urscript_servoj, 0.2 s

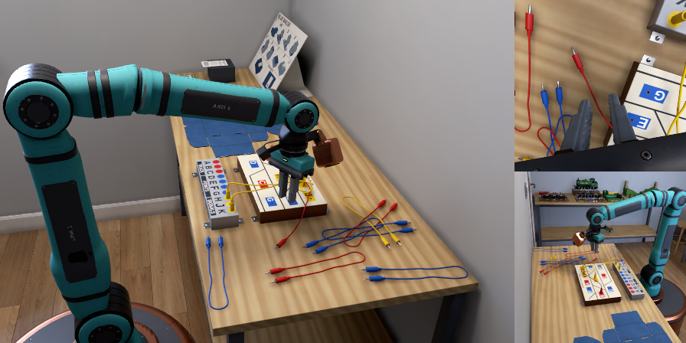R joints 7 -8 113 -2 80 -24, 547 -67 914, -8 -3 -100, -31 95 0, 22. Camera 20 -981 1604, 37 78 -51, 90 -43 1
servoj([0.1186, -0.1353, 1.9646, -0.0384, 1.3898, -0.4224])
rq_move(205)

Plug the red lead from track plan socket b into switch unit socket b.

servoj([0.1581, -0.1040, 1.9828, -0.1074, 1.4150, -0.5662])
